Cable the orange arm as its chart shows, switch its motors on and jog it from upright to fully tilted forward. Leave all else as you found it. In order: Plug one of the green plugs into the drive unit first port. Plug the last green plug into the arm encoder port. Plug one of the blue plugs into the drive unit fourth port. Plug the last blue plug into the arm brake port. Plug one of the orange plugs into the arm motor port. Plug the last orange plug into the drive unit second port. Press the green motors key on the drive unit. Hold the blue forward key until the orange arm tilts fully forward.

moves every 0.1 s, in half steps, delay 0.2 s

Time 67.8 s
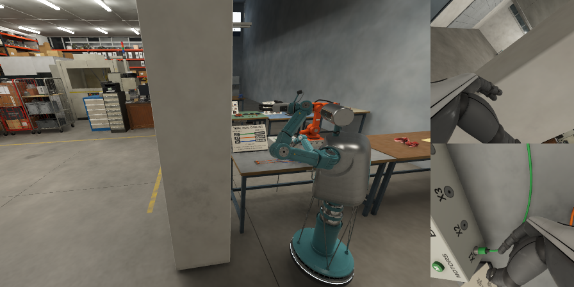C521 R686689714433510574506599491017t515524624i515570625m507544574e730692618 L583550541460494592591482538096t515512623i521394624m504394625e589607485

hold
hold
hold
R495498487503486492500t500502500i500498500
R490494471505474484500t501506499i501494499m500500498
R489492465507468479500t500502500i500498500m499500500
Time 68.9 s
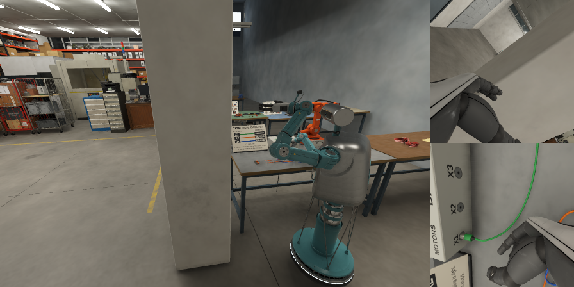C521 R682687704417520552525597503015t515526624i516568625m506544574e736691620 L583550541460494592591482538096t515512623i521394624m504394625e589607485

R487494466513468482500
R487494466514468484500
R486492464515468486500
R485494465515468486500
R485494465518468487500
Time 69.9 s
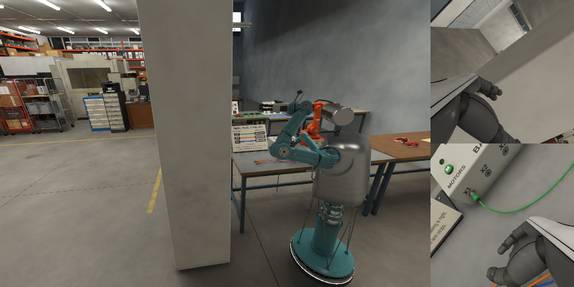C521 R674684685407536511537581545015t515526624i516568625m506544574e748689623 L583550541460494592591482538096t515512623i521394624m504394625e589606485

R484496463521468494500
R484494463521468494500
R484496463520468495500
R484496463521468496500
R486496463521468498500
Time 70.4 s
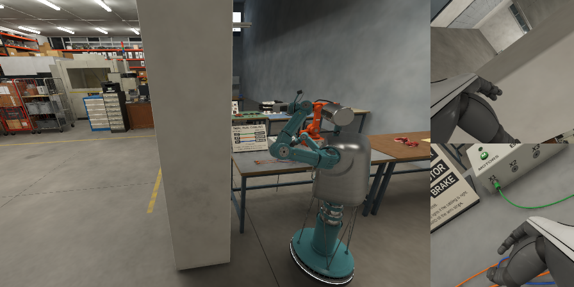C521 R670683673411544490525566570015t515526624i516568625m506544574e752688623 L583550541460494592591482538096t515512623i521394624m504394625e589606485

R486496463522468500500
R484496463522468500500
R483496462521468501500
R483498462521470503500
R483498462522470504500
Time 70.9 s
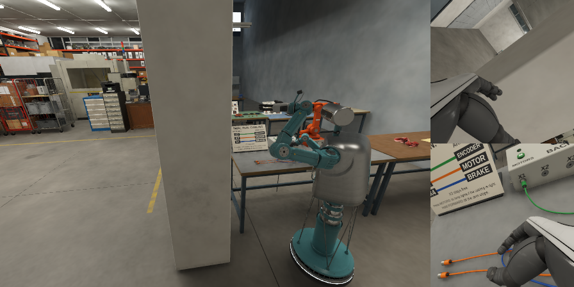C521 R666682663417550474503550586015t515526624i516568625m506544574e757688623 L583550541460494592591482538096t515512623i521394624m504394625e589606485

R484496463521468507500
R483496462521468507500
R483498462520468508500
R485498461520468508500
R486498463519470511500
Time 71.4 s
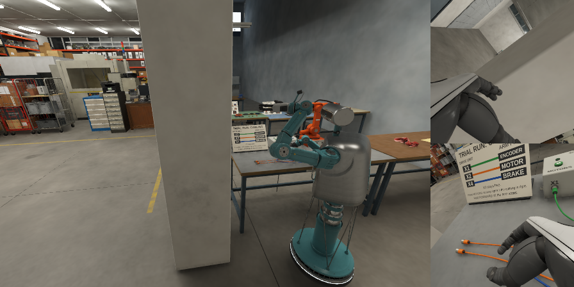C521 R661682652424553462476532592015t515526624i516568625m506544574e761687621 L583550541460494592591482538096t515512623i521394624m504394625e589606485

R483498462520470512500
R483498462518470513500
R483498462518468513500
R483498462516468514500
R484498463516472514500
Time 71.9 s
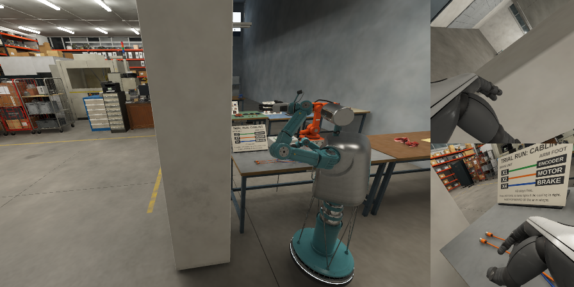C521 R657681642431553451449512585015t515526624i516568625m506544574e764687621 L583550541460494592591482538096t515512623i521394624m504394625e589606485

R491498478510482511500
hold
hold
hold
B499497498
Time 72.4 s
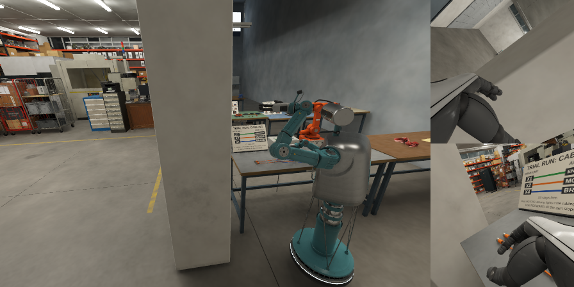C521 R655681636436553445435500576015t515526624i516568625m506544574e765686621 L583550541460494592591482538096t515512623i521394624m504394625e589606485

B496489492
B492478484
R504500503 B488467476
B485457469
B482449463
B479443459
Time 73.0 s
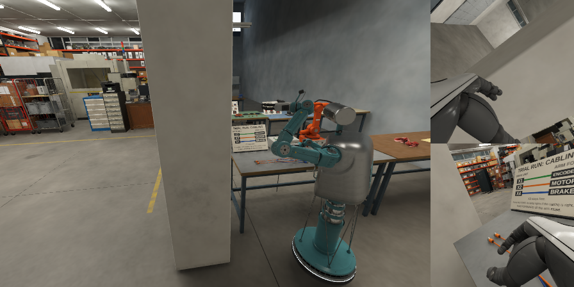C521 R664681641434553447437500578015t515526624i516568625m506544574e777686624 L589550549463494593592481535096t515512623i521394624m504394625e595607495

B477440456
B477440455
B478442456
B479445459
B482450464
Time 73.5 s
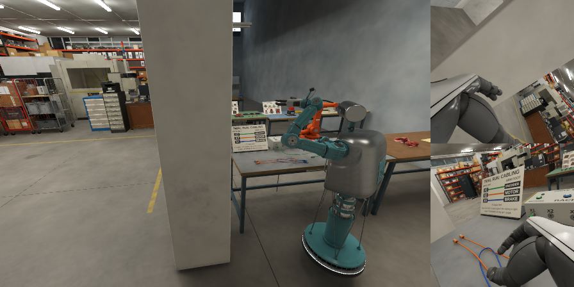C521 R716681663426553458451500587015t515526624i516568625m506544574e821686628 L627550585479494598596482519096t515512623i521394624m504394625e621606529

B485458469
B488467476
B492478484
B496490492
hold
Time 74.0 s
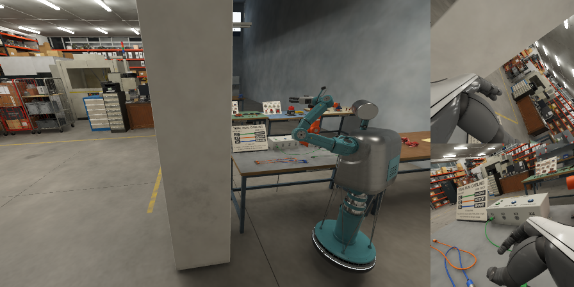C521 R758681675421553468463500593015t515526624i516568625m506544574e857686625 L660550609492494599598482507096t515512623i521394624m504394625e646606554

hold
hold
hold
hold
hold
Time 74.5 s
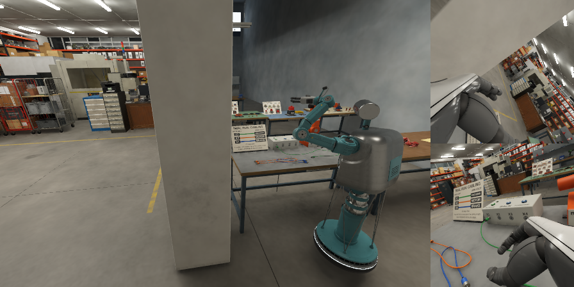C521 R762681675421553470464500593015t515526624i516568625m506544574e861686625 L662550610493494600598482505096t515512623i521394624m504394625e649606556

hold
hold
R498536501
R495572503
R495592503
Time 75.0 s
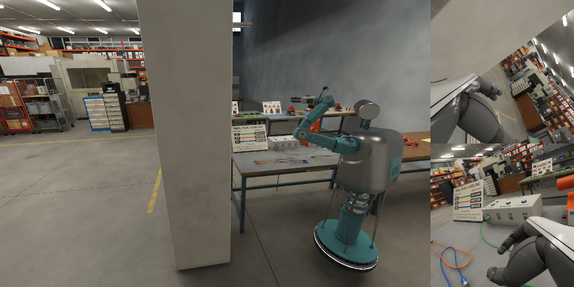C521 R762681675421553470464500593015t515526624i516568625m506544574e861686625 L663550611493494600598482505096t515512623i521394624m504394625e649606556

R497586504
R498556501
hold
R500502500
hold
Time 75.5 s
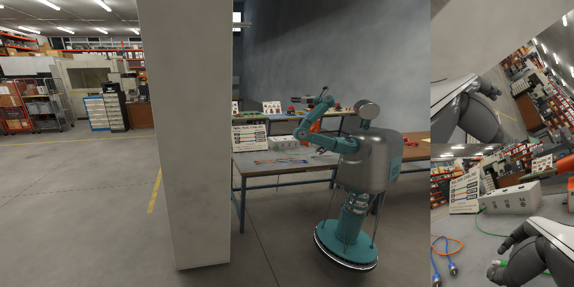C521 R761700676421553469464500593015t515526624i516568625m506544574e860689619 L663550611493494600598482505096t515512623i521394624m504394625e649606556

hold
R482526522496498497500
R464552540491496496500
R467556537
R483544520496500497500
R496532506499500498500
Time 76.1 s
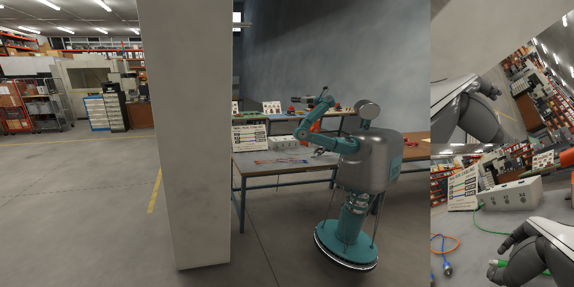C521 R759703679422553468463502593015t515526624i516568625m506544574e856689623 L663550610493494600598482505096t515512623i521394624m504394625e649606556

R501524502
R500514500
R500506500
hold
Rt500502500i499499500
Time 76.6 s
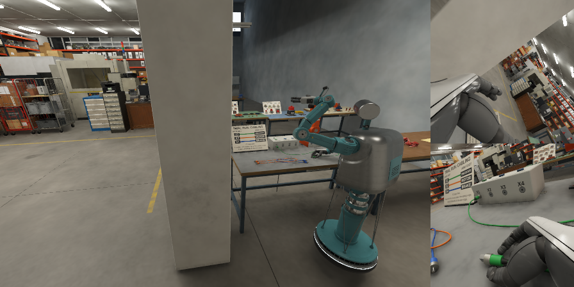C521 R756713683423553465462505592015t515526624i516568625m506544574e852690624 L663550611493494600598482505096t515512623i521394624m504394625e649606556

Rt500504500i499497500
Rt500504500i499497500
Rt500504500i500496500
Rt500503500i500495500
Rt500503500i500495500
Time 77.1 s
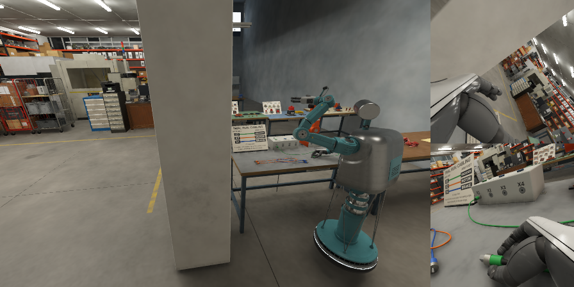C521 R755713683422553466462505592011t515529624i515567625m506544574e852690624 L663550611493494600598482505096t515512623i521394624m504394625e649606556

Rt500503500i500495500
Rt499503500i500495500
Rt500499500
Rt500509497i501489496m500500499
Rt502520493i503480492m500500497
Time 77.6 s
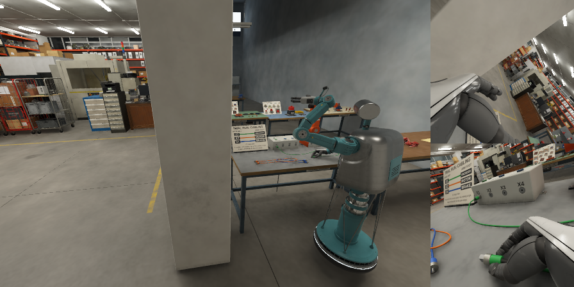C521 R756713683422553466462505593005t515532624i516562626m506544574e852690624 L663550611493494600598482505096t515512623i521394624m504394625e649606556

Rt503528489i505474488
Rt503527489m500500497
Rt503527489i505474488m500500497
Rm500500497
Rm500500497
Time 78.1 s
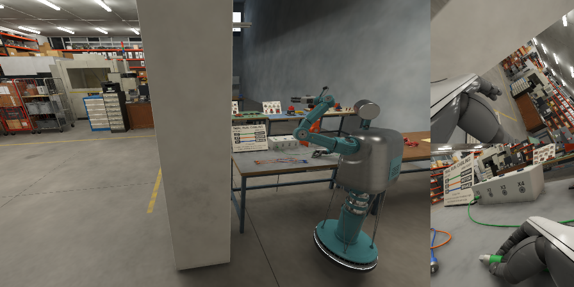C521 R756713683423553466462505592003t515534624i516559625m506544571e852690624 L663550611493494600598482505096t515512623i521394624m504394625e649606556

hold
Rm500500497
R500484500
R501452502m500500497
R508434507497504499500t503524490i504477490m500500497
R518442513491510496500t502517494i502484494
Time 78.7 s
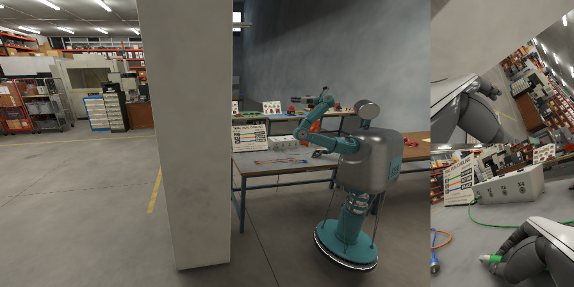C521 R756711682423553465462505592003t515534624i516559625m507544566e852690624 L663550611493494600598482505096t515512623i521394624m504394625e649606556

R526458520483518493500i502483494m500501498
R531470525479524493500t502520493i503480492
R535480529476528492500t503523491i504477490
R538484530474528493500t503521492i504478491
R538482530472528494500t502513496i501486495
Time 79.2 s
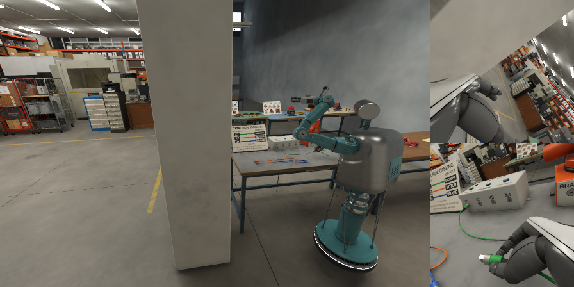C521 R761699687420553470476519595003t515534624i516560625m507545562e855688627 L663550611493494600598482505096t515512623i521394624m504394625e649606556

R539482532473528496500t503511497i497488495
R539484532474528497500t504511497
R540486531472528498500t503512496i501488496
R539486529473528500500
R538486530473528500500
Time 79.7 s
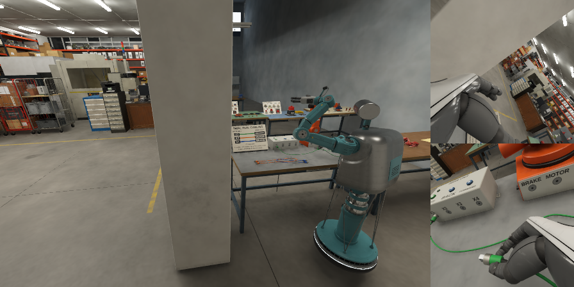C521 R771694696416549479502542591004t516533624i516560625m507545562e856686630 L663550611493494600598482505096t515512623i521394624m504394625e649606556

R538490530472528503500
R539490532473528505500
R539492529474528506500
R539494529474528506500
R539496529475530508500
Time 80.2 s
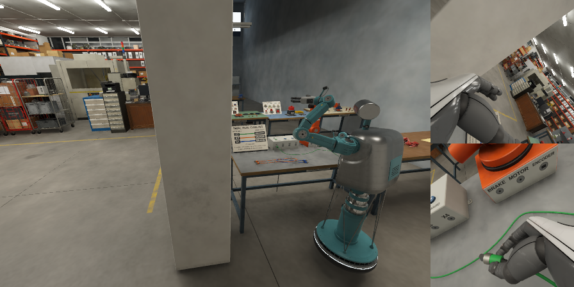C521 R782691704410542489521564574004t516534624i516560625m507545562e857684633 L663550611493494600598482505096t515512623i521394624m504394625e649606556

R538498530476530510500
R537500528476528510500
R537502528477528512500
R538502530478528514500
R537506528478528514500
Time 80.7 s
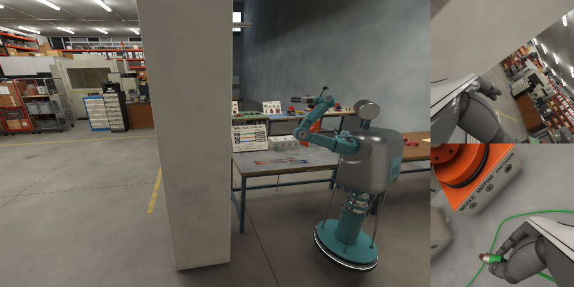C521 R792690712406534505531580551004t516534624i516560625m507545562e856683635 L663550611493494600598482505096t515512623i521394624m504394625e649606556

R539506528479530515500t500512497
R539508528480530517500t501514495i503484494
R537510528480530519500t501517494i503482493
R537512528482530518500t501516494i503483494
R537512528483530520500t501517494i503482493
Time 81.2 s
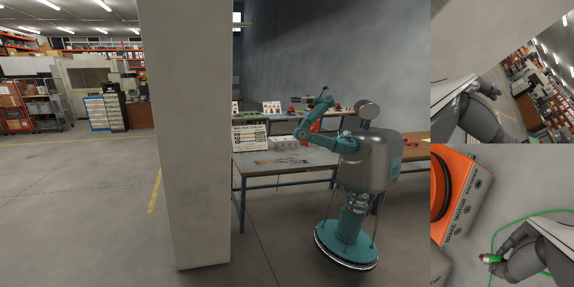C521 R802691720406522525528592525004t516534624i516560625m507545562e855683635 L663550611493494600598482505096t515512623i521394624m504394625e649606556

R536512527483528520500t501520493i503479492
R536512527486528521500t502522491i504477490
R534512528487530522500t503525490i505474489
R532512528487530522500t503526489i505473488
R531514529489530523500
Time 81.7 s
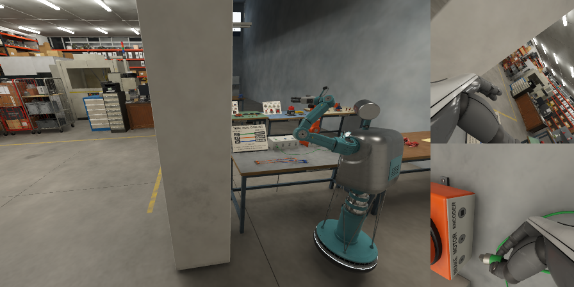C521 R812694728412510546514599506003t516534624i515560625m507545562e853685634 L663550611493494600598482505096t515512623i521394624m504394625e649606556

R525518532491528522500
R519524537491528522500
R511532544493526521500
R499542547495524521500
R495536538496518515500
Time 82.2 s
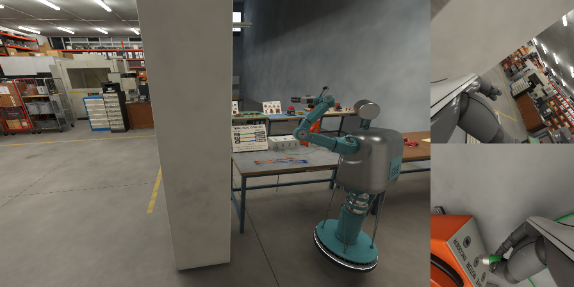C521 R819698738426498567493600495003t516535624i517560626m507545562e848686635 L663550611493494600598482505096t515512623i521394624m504394625e649606556

R495518521
hold
Rt502519493i502480492
Rt502512496i501487495
Rt501511497i501488496
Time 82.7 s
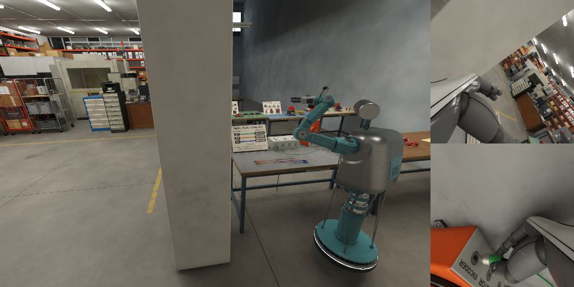C521 R819704745433493574484599495003t516535624i517560626m507545562e843686638 L663550611493494600598482505096t515512623i521394624m504394625e649606556

hold
Rt501512496
R503500505502498499500
R505498509506494499500
R504498512
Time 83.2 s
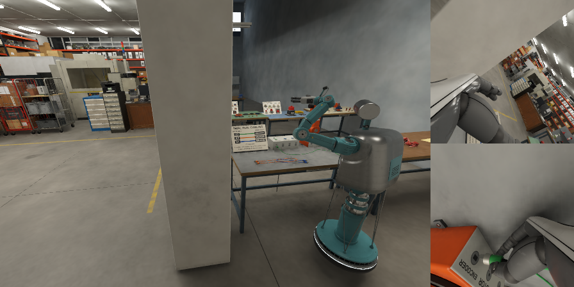C521 R819704745433493574484599495004t516534624i515560625m507545562e843686638 L663550611493494600598482505096t515512623i521394624m504394625e649606556

R503500510
R500500509
R498500510
R498500510
R497500508
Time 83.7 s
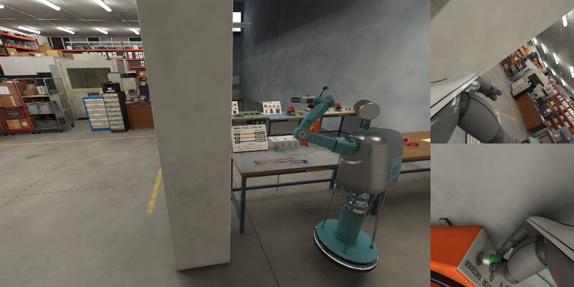C521 R819704747431491572484599497004t516534624i515560625m507545562e843684641 L663550611493494600598482505096t515512623i521394624m504394625e649606556

R498498505t501513496i502486495
Rt502516495i503483494
Rt503519493i504480492
Rt503521492i504478491
Rt503524490i504475489
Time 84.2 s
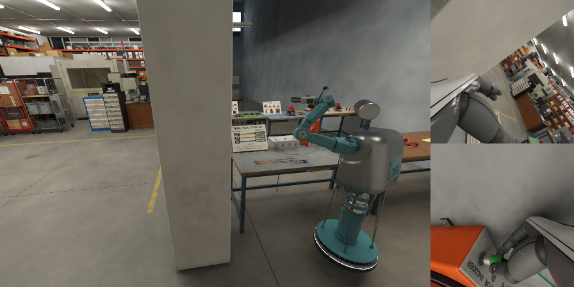C521 R819704748431491572484599497003t515534624i516560625m507545562e843683642 L663550611493494600598482505096t515512623i521394624m504394625e649606556

R500498504t503526489i504473487
R499498507
R498496510
R496494513
R495492516
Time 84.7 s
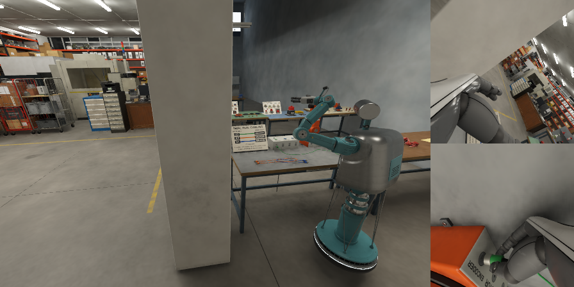C521 R819704748431492572484599497003t515535624i516560625m507545562e843683643 L663550610493494600598482505096t515512623i521394624m504394625e649606556

R497492517
R497492520
R497490520
hold
hold
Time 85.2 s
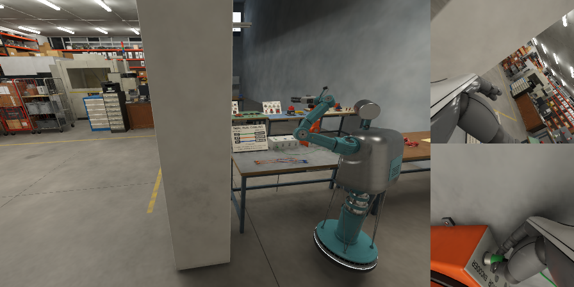C521 R818703750431492572484599496002t514535623i516561625m507545562e842681645 L663550610493494600598482505096t515512623i521394624m504394625e649606556

R497492513
R497492508t506524490
R499494503
R501496497
R503500496
R501500497
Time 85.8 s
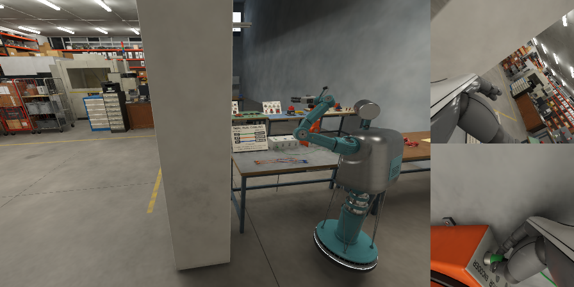C521 R818703751431492572485599496002t515535623i516561625m507545562e842681645 L663550611493494600598482505096t515512623i521394624m504394625e649606556

R501500497
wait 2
Rt502513496i502486495
Rt499500500i500499500
Rt500499500i500501500
Rt500499500i500501500
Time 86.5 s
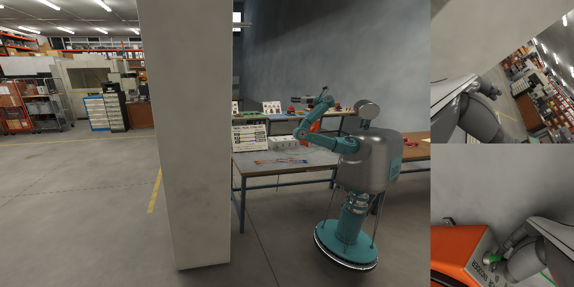C521 R818704750431491572484599497003t516534624i516561625m507545562e842682644 L663550611493494600598482505096t515512623i521394624m504394625e649606556

Rt500498500i500501500
Rt500497500i500502500
Rt500492500i500507499m500499504
Ri499506499m500498507
Rt499495500i499504500m500499508
Rm500500506
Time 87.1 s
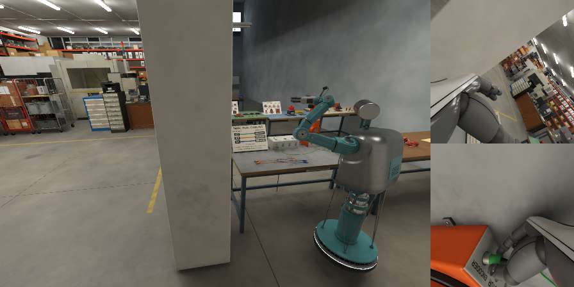C521 R819703750431491572484599497011t516529624i516566626m507545563e842682644 L663550611493494600598482505096t515512623i521394624m504394625e649606556

R509502491m500500505
R523504475i500499500m500500502
R534498465499500498500m500500502
R535486462499500494500
R528470463502500486500
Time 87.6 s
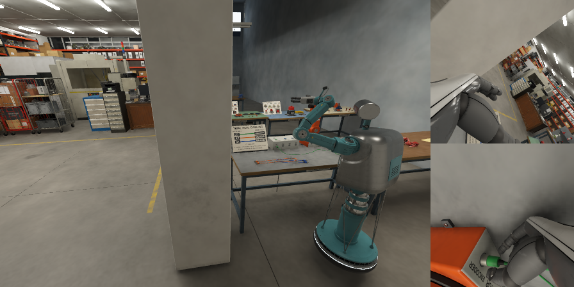C521 R821704748431491572485599497017t515525624i515570626m507543573e843683642 L663550611493494600598482505096t515512623i521394624m504394625e649606556

R524452463504500478500
R520438465506500472500
R518434464505500470500
R513450473504500478500
R507474487
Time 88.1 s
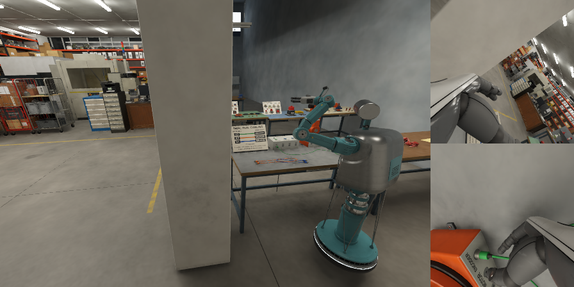C521 R828695738431501572500600499017t515525624i515569626m507543574e851686633 L663550611493494600598482505096t515512623i521394624m504394625e649606556

R501494497
hold
hold
R500500500
Li499500500m500507500
Li497500500m500533494
